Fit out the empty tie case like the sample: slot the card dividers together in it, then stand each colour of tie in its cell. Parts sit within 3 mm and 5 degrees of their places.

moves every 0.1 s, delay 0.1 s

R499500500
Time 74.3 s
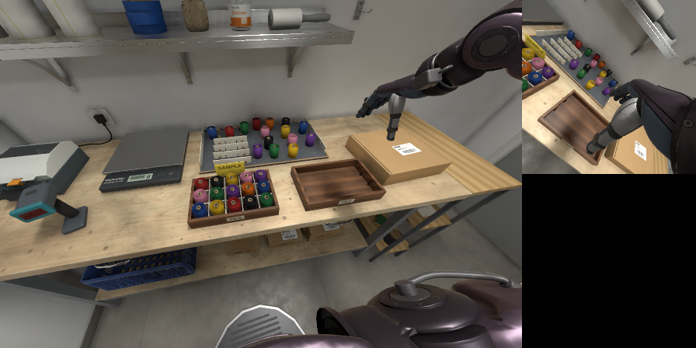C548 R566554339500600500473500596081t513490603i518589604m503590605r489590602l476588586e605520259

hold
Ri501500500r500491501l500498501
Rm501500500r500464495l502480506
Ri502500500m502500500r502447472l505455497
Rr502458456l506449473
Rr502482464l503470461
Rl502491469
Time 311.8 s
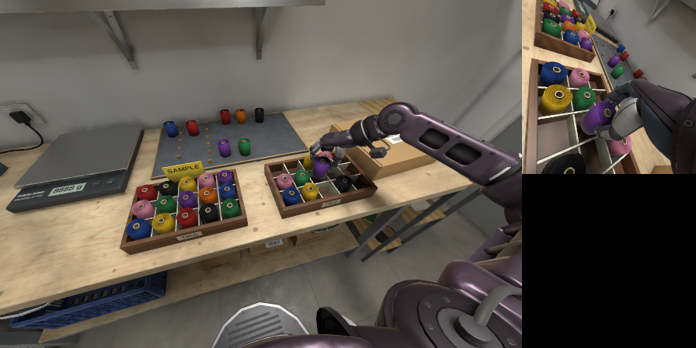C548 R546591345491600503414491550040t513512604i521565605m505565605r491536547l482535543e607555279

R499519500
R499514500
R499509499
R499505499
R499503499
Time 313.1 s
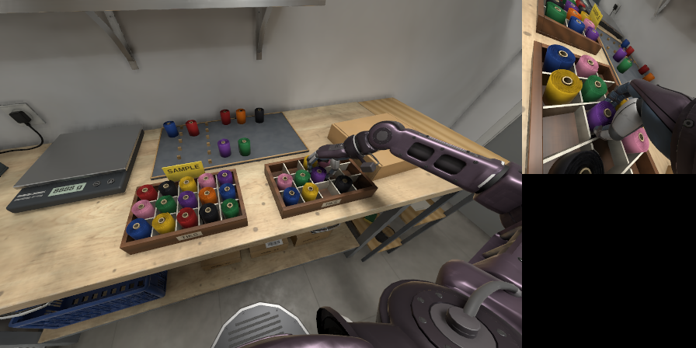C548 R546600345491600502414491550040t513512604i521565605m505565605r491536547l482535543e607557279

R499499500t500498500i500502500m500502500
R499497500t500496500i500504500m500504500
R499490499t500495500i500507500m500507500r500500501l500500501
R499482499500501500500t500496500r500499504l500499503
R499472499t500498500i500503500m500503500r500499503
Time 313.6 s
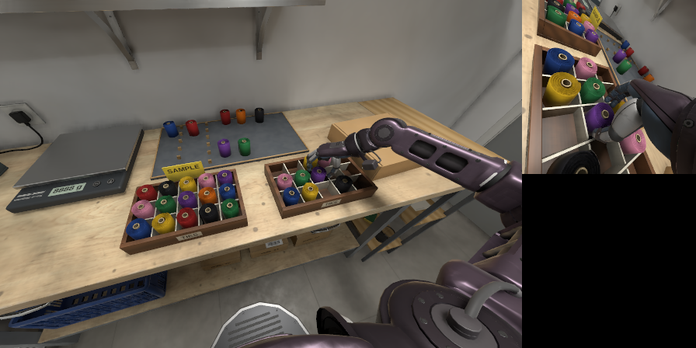C548 R546597345491600502413491549052t513507604i521571605m505571605r491536548l482535544e607556279

R499465499r500499505l501499504
R499469500r500499504l501499503
R499477500r500499504l501499503
R499488500t500501500r500500502
Ri499500500r500500501l500500501
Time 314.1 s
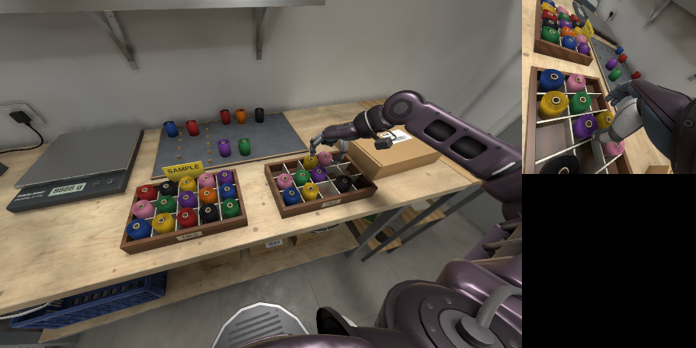C548 R546584345491600502414491550054t513506604i521573605m505572605r491534554l482533549e606555280

R499499499
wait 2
R499500500 B501500506
B503500516
B505501529
B507502540
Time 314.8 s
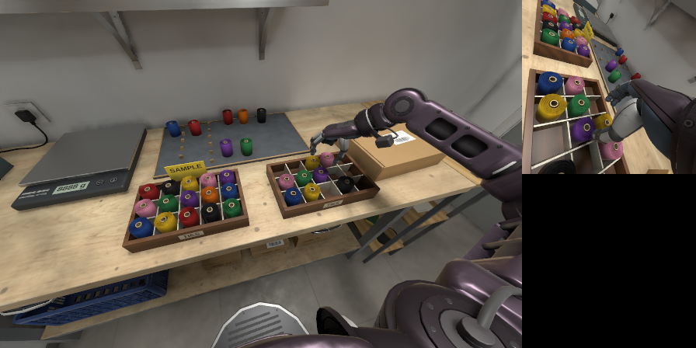C548 R546582345491600502414491550054t513506604i520573605m505572605r491534555l482533550e606555280

B509502550
B511502558
B512502565
B513502571
B514503575
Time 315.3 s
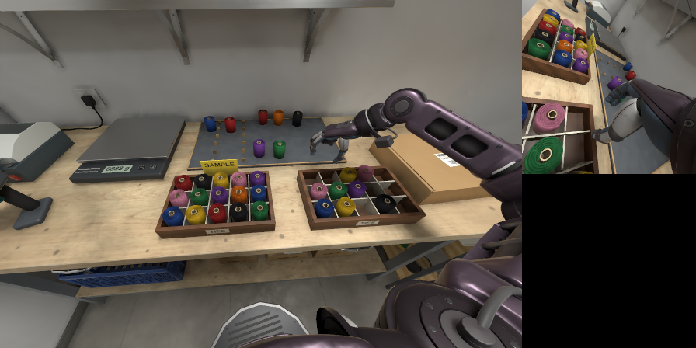C548 R546583345491600502414491550054t513506604i520573605m505572605r491534555l482533550e606555280

B514503577
B514503577
B514503576
B513503572
B512502568
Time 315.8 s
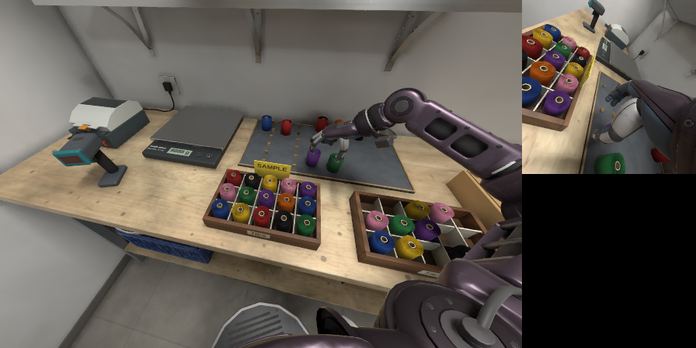C548 R546583345491600502414491550054t513506604i520573605m505572605r491534555l482533550e604555283

B511502561
B510502552
B508501543
B506501533
B504501522
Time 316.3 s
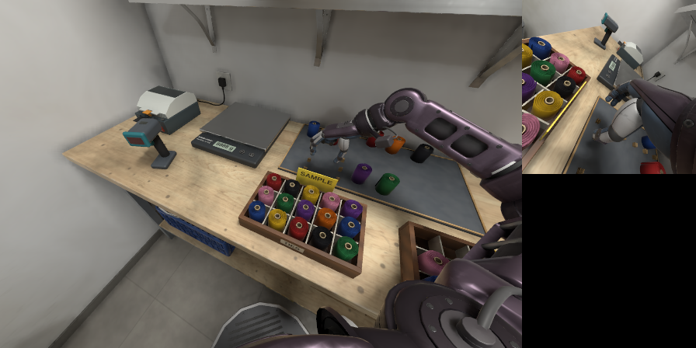C548 R546583345491600502414491550054t513506604i520573605m505572605r491534555l482533550e606555280

B501500510
hold
hold
hold
hold
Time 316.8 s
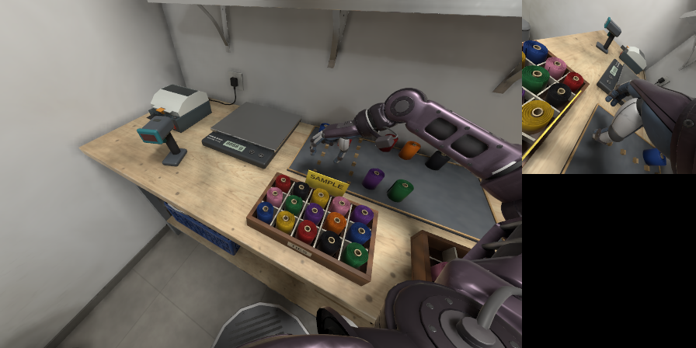C548 R546583345491600502414491550054t513506604i520573605m505572605r491534555l482533550e606555280

R502500502500504500500
R508500504499508501500
R513500507499512501500
R516501509499516501500
R518501510499518501500
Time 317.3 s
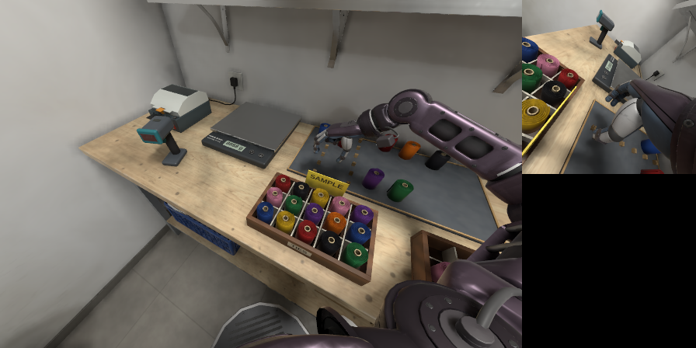C548 R549583347490599502420491559054t513506604i520573605m505572605r491534555l482533550e607554278

R518501510498518502500
R518500510499518502500
R519501511499518501500
R519501511499518501500
R519501511499519502500
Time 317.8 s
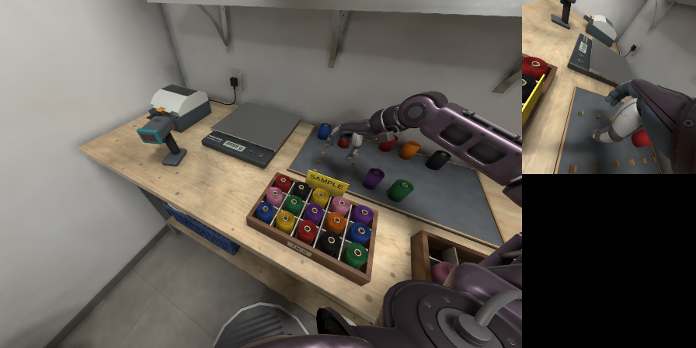C548 R560583353488599503444491582054t513506604i520573605m505572605r491534555l482533550e609553274

R518500510500518502500
R518500510500518502500
R518501510500518502500
R518501510500518502500
R518501510500518502500
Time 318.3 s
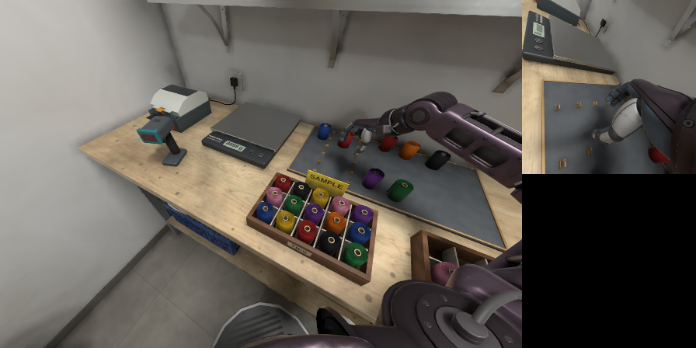C548 R570584359485599507476490597054t513506604i520573605m505572605r491534555l482533550e609552272

R518500511500518502500
R518500511500518502500
R518501510500518501500
R518501510501519501500
R518501510501519502500
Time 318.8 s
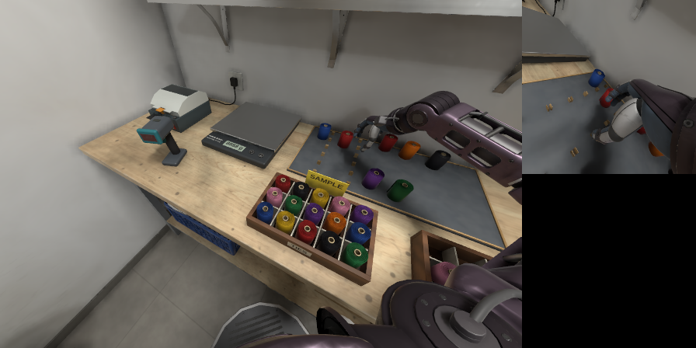C548 R581585365484598511510490599054t513506604i520573605m505572605r491534555l482533550e609553273

R519501510501518502500
R518501510501518502500
R518501510501518502500
R518500510501518501500
R517500510501518501500
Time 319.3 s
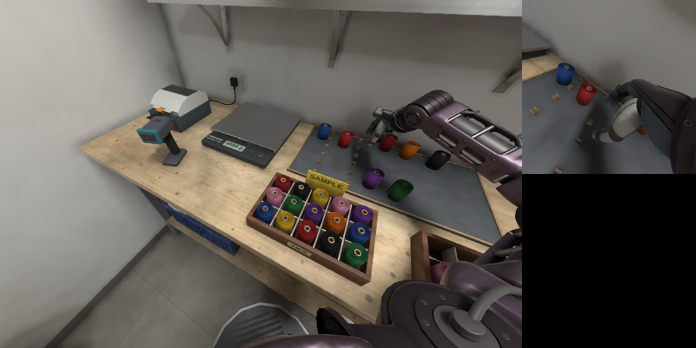C548 R592585371485597518544490589054t513506604i520573605m505572605r491534555l482533550e608554277

R517501510502518501500
R518501510502518501500
R518500510502519501500
R517500510502519501500
R517501510502518501500
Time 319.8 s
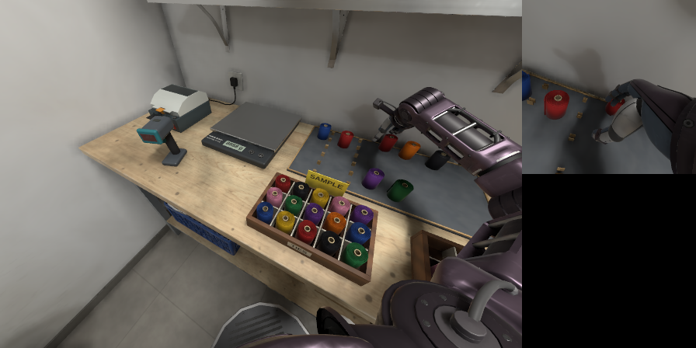C548 R602586377490596525572489569054t513506604i520573605m505572605r491534555l482533550e604557283

R518501510502518501500e491501514
R518501510502518500500
R518500510502518500500
R517501510502518500500
R517500511503519500500
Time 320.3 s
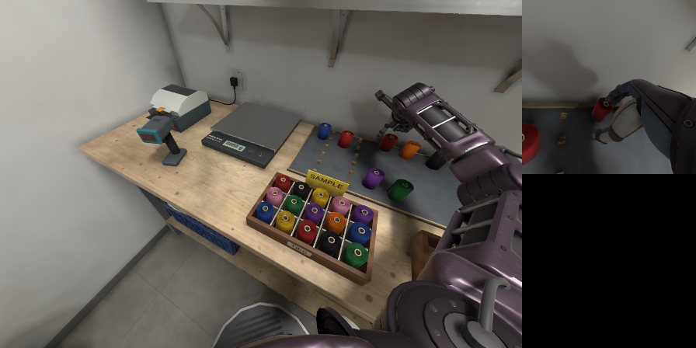C548 R613587382498595531591489540054t513506604i520573605m505572605r491534555l482533550e599558292

R517500510503518500500
R517501510502518500500
R516501509502517499500
R513503508502514499500
R509506505502510499500
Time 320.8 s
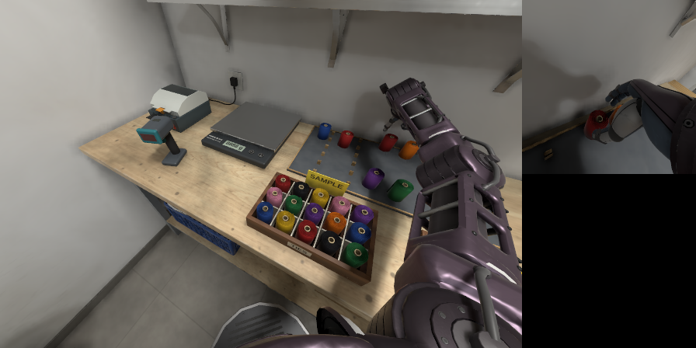C548 R623587388508594533599489507054t513506604i520573605m505572605r491534555l482533550e587558304

R504507501
R500506499
R500505498500500500500
R499503498
hold
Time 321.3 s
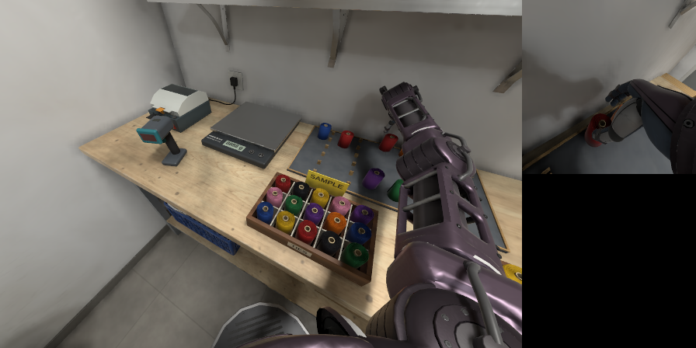C548 R626591390512593534599488498054t513506604i520573605m505572605r491534555l482533550e581558309

hold
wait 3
R500499498
R500499497
hold
hold
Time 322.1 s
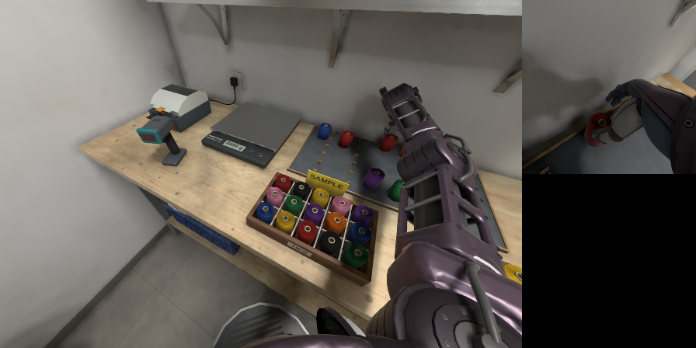C548 R626591390512593534599488498054t513506604i520573605m505572605r491534555l482533550e581559308

hold
R499507498
R500516497
R500519497
R499517498
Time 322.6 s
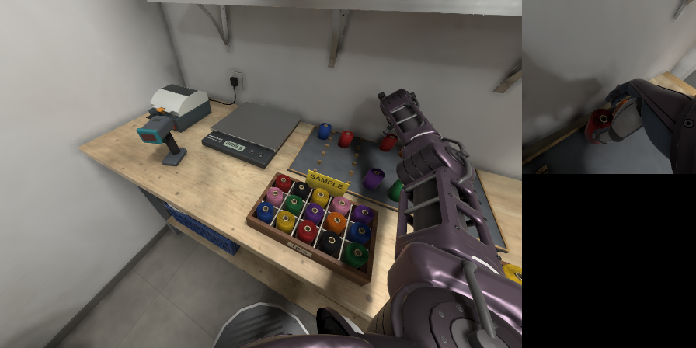C548 R626596389512593534599488498054t513506604i520573605m505572605r491534555l482533550e582561308

R499509499
R499502499
R499499498
hold
Rt500505500i500495500m500495500
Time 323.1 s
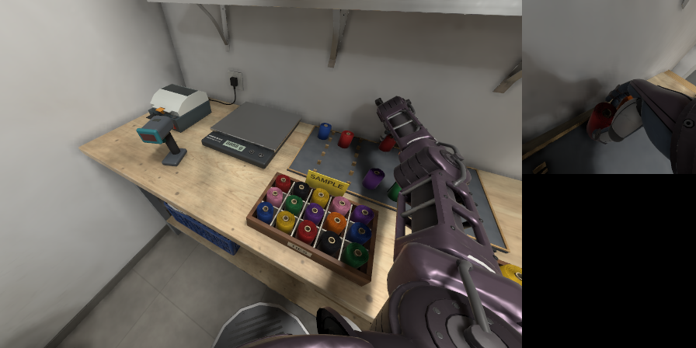C548 R626600389512593534599488498054t513506604i520573605m505572605r491534555l482533550e582563308

hold
Rt500505500i500495500m500495500
Rt500504500i500495500m500495500
Rt500499500i500495500m500495500
Rt500501500i501500500m500499500
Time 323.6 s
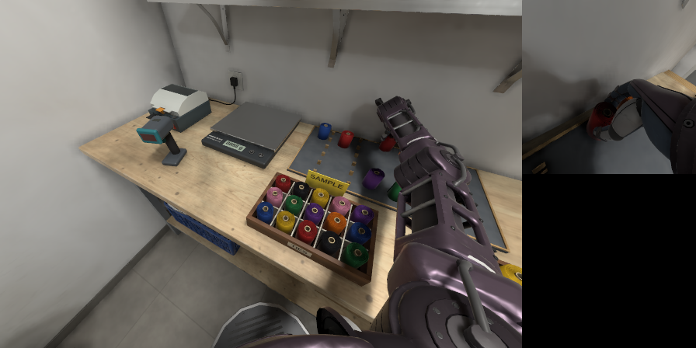C548 R626600389512593534599488498043t513510605i520566605m505565605r491534555l482533550e582563307

Rt500508499i500499499m500499499
Rt501515498i500496499m500497499r500500497l500500498
Rt501516498i499493499m500494499l501500498
hold
Rt501515498i499491499m500491498r500500498l501501498
Rr500500498
R499497499r500500498l500500498
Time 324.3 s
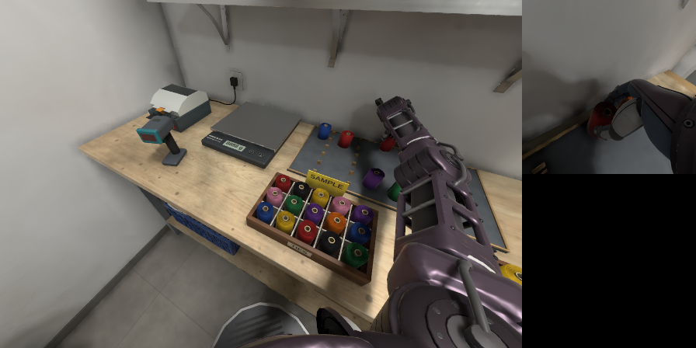C548 R626600389512593534599488498041t513512604i520566605m505566605r492534552l483533547e582563307

R499488499
R499477498r500500498l500500498
R499466498
R498458498
R495456495500498499500r500501498l500501499
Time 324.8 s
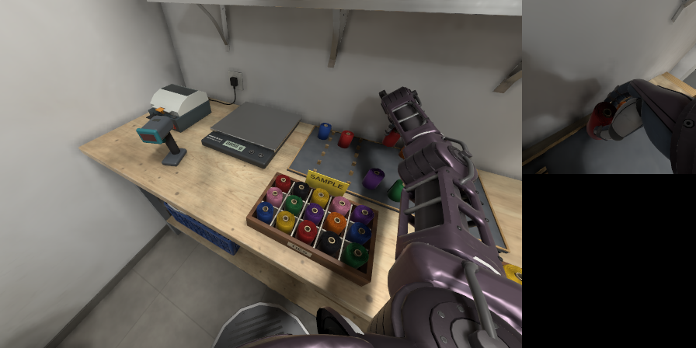C548 R626591389512593534599488498041t513512604i520565605m506565605r492534549l482533544e582559307

R493458493501495499500
R491470489501492499500
R487488484500490500500
R485499480499489501500e530482469
R482501479499487501500e527489467
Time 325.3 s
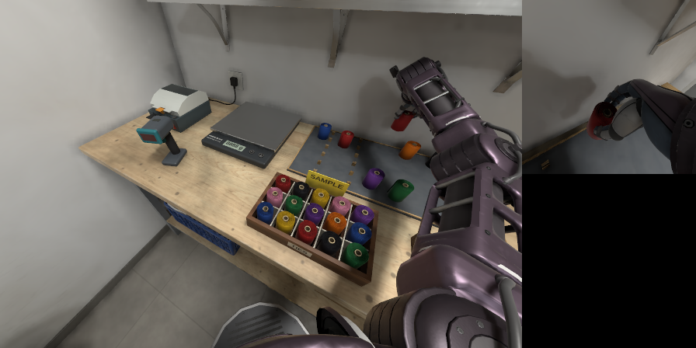C548 R622574385509593536599487508041t513512604i520565605m506565605r492535547l482534543e592551300

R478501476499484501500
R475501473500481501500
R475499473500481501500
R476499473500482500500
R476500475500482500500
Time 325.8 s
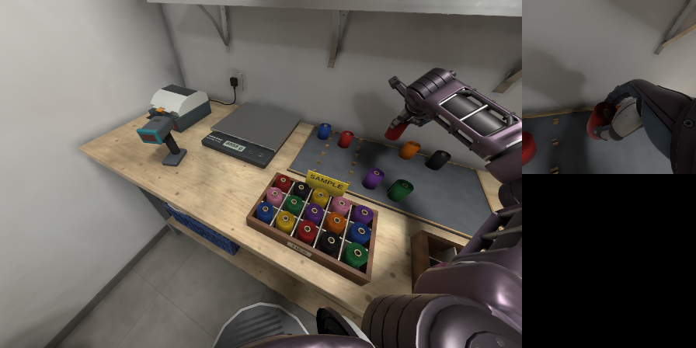C548 R610575373498593536592487537041t513512604i520565605m506565605r492535547l482534543e605550282

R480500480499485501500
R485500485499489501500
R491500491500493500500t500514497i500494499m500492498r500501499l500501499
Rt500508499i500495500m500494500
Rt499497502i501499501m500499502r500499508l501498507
